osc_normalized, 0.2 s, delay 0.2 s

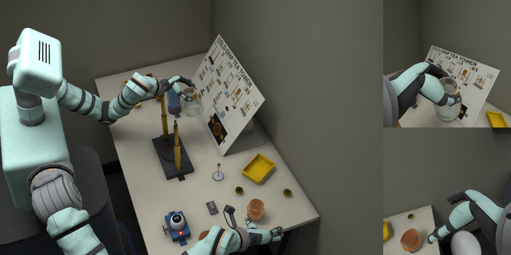R 591 -404 938, 49 59 -64, 77 -64 0, 81, tips 13 -10 103, 18 89 104, 3 90 105. L 557 107 1035, 67 -45 -59, -57 -82 -1, 40, tips 13 -11 104, 18 -62 105, 3 -66 105. Base. Camera 206 -866 2012, 22 63 -75, 94 -35 -1

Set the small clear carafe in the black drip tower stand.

[0.000, 0.000, 0.000, 0.000, 0.000, 0.000, -1.00, 0.000, 0.000, 0.000, 0.000, 0.000, 0.000, 0.000, 0.000, 0.000, -0.165, -0.085, -0.205, 0.008, -0.006, 0.022, 0.37, 0.000, 0.000, 0.000, 0.000, 0.000, 0.000, 0.000, 0.000, 0.000, 0.000, 0.000, 0.000]
